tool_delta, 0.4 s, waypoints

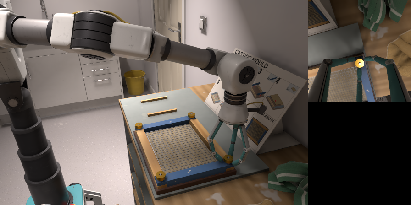R 204 539 625, 0 100 0, -49 0 -87, 35, tips 0 -24 199, 21 12 199, -21 12 199. Base. Camera 1459, -3 47 88, 100 6 0

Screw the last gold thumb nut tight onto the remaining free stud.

R500501500500500374501t500499500i500500500m500500500 B500500500
